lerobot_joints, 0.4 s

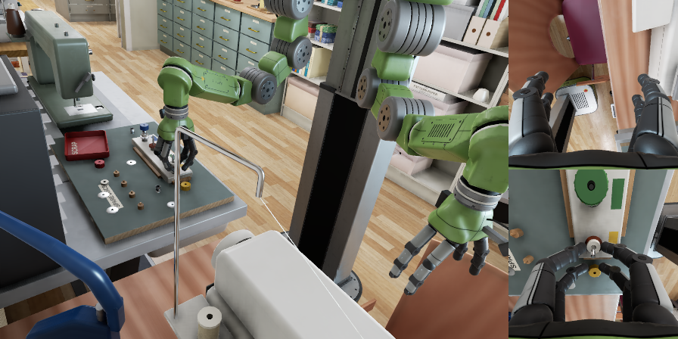R joints -8 -18 63 65 124 143 -47, 470 -143 68, 0 0 -100, -100 2 0, 19, tips 18 -17 147, 18 19 147, -18 16 147, -18 -16 146. L joints 53 -17 92 40 113 156 -136, 332 527 181, 0 0 -100, 96 -28 0, 126, tips 18 74 147, 18 -74 147, -18 -74 147, -18 74 147. Torso joints 674. Base. Camera 904 659 625, -58 -63 -52, -78 61 12
{"right_j1.pos": -8.0, "right_j2.pos": -18.1, "right_j3.pos": 63.5, "right_j4.pos": 65.0, "right_j5.pos": 124.0, "right_j6.pos": 142.6, "right_j7.pos": -47.1, "right_grip.pos": 15, "right_thumb_x.pos": 18.4, "right_thumb_y.pos": -16.6, "right_thumb_z.pos": 146.9, "right_index_x.pos": 18.4, "right_index_y.pos": 18.7, "right_index_z.pos": 146.6, "right_middle_x.pos": -18.4, "right_middle_y.pos": 16.0, "right_middle_z.pos": 146.5, "right_ring_x.pos": -18.4, "right_ring_y.pos": -16.3, "right_ring_z.pos": 146.4, "left_j1.pos": 52.7, "left_j2.pos": -16.9, "left_j3.pos": 92.5, "left_j4.pos": 40.4, "left_j5.pos": 112.8, "left_j6.pos": 156.4, "left_j7.pos": -135.9, "left_grip.pos": 100, "left_thumb_x.pos": 18.4, "left_thumb_y.pos": 74.0, "left_thumb_z.pos": 146.6, "left_index_x.pos": 18.4, "left_index_y.pos": -74.1, "left_index_z.pos": 146.5, "left_middle_x.pos": -18.4, "left_middle_y.pos": -74.1, "left_middle_z.pos": 146.5, "left_ring_x.pos": -18.4, "left_ring_y.pos": 74.1, "left_ring_z.pos": 146.5, "t1.pos": 673.7, "forward.pos": 0.0, "left.pos": 0.0, "turn_left.pos": 0.0}

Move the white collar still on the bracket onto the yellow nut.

{"right_j1.pos": -8.0, "right_j2.pos": -18.3, "right_j3.pos": 64.0, "right_j4.pos": 64.9, "right_j5.pos": 123.7, "right_j6.pos": 143.1, "right_j7.pos": -47.4, "right_grip.pos": 1, "right_thumb_x.pos": 18.4, "right_thumb_y.pos": -9.7, "right_thumb_z.pos": 144.4, "right_index_x.pos": 18.4, "right_index_y.pos": 7.8, "right_index_z.pos": 143.3, "right_middle_x.pos": -18.4, "right_middle_y.pos": 7.4, "right_middle_z.pos": 143.1, "right_ring_x.pos": -18.4, "right_ring_y.pos": -7.5, "right_ring_z.pos": 143.0, "left_j1.pos": 52.6, "left_j2.pos": -16.9, "left_j3.pos": 92.5, "left_j4.pos": 40.4, "left_j5.pos": 112.8, "left_j6.pos": 156.4, "left_j7.pos": -135.9, "left_grip.pos": 100, "left_thumb_x.pos": 18.4, "left_thumb_y.pos": 74.0, "left_thumb_z.pos": 146.6, "left_index_x.pos": 18.4, "left_index_y.pos": -74.1, "left_index_z.pos": 146.5, "left_middle_x.pos": -18.4, "left_middle_y.pos": -74.1, "left_middle_z.pos": 146.5, "left_ring_x.pos": -18.4, "left_ring_y.pos": 74.1, "left_ring_z.pos": 146.5, "t1.pos": 673.6, "forward.pos": 0.2, "left.pos": 0.0, "turn_left.pos": 0.0}
